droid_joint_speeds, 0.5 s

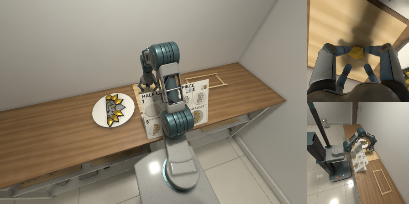R joints 10 -11 34 97 0 49 -67, 638 -18 64, 0 0 -100, 37 93 0, 63, tips 0 -41 158, 41 0 158, 0 41 158, -41 0 157. Torso joints 576. Base. Camera 11 140 741, 59 -19 -79, -30 -95 0

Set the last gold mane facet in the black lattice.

[0.00, 0.00, 0.16, 0.02, 0.00, -0.17, 0.00, 0.61, 0.000, 0.000, 0.000, 0.000, 0.000, 0.000, 0.000, 0.000, 0.000, 0.000, 0.000, 0.000, 0.000, 0.000, 0.000, 0.000]
